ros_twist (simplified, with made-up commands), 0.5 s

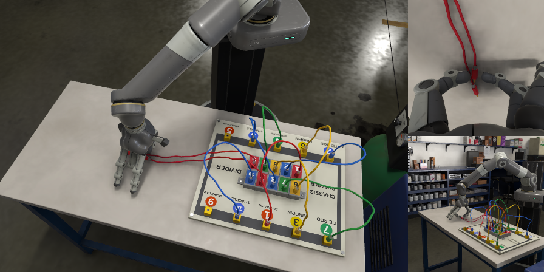R 425 -486 20, 0 0 -100, 81 -59 0, 22, tips 0 -24 158, 30 125 157, 0 22 160, -30 125 157. Base. Camera 986 -405 919, -55 12 -83, 22 98 0

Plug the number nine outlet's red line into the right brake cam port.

twist: {linear: {x: 0.000, y: 0.000, z: -0.024}, angular: {x: 0.00, y: -0.01, z: 0.03}}
gripper: {position: 0.017}
thumb: {thumb_x: 0.000, thumb_y: 0.009, thumb_z: 0.000}
index: {index_x: 0.000, index_y: 0.000, index_z: 0.000}
middle: {middle_x: 0.000, middle_y: -0.009, middle_z: 0.001}
ring: {ring_x: 0.000, ring_y: 0.000, ring_z: 0.000}
cmd_vel: {linear: {x: 0.000, y: 0.000}, angular: {z: 0.000}}
